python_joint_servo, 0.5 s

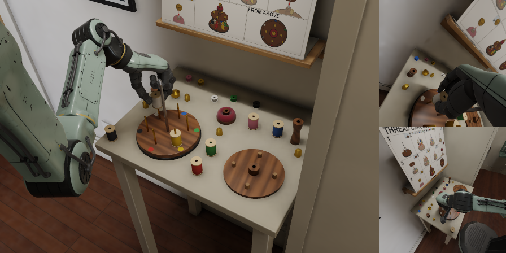R joints -45 5 100 -34 -88 46, 492 261 108, -2 -15 -99, 99 -13 0, 22, tips 20 35 148, 30 76 150, 8 77 150, -13 51 68. Torso joints 787. Camera 41 -454 800, 44 56 -70, 73 -67 -8
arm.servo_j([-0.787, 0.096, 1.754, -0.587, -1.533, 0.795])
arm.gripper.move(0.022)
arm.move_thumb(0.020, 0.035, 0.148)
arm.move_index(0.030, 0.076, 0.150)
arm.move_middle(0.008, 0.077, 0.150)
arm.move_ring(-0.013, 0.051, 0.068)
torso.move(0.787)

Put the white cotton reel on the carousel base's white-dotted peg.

arm.servo_j([-0.787, 0.083, 1.658, -0.592, -1.444, 0.856])
arm.gripper.move(0.007)
arm.move_thumb(0.021, 0.045, 0.146)
arm.move_index(0.030, 0.073, 0.149)
arm.move_middle(0.008, 0.072, 0.148)
